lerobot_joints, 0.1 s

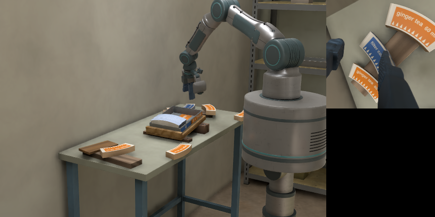R joints 7 62 75 -28 33 -57, 737 -154 104, 19 -28 -94, -92 27 -27, 66. Torso joints 304. Camera -1168 1606 704, 75 -61 -25, -63 -77 1
{"j1.pos": 7.3, "j2.pos": 61.9, "j3.pos": 75.0, "j4.pos": -27.9, "j5.pos": 32.8, "j6.pos": -56.8, "grip.pos": 73, "t1.pos": 303.6}

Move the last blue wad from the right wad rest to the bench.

{"j1.pos": 8.1, "j2.pos": 61.4, "j3.pos": 75.3, "j4.pos": -24.3, "j5.pos": 33.9, "j6.pos": -85.1, "grip.pos": 73, "t1.pos": 303.6}
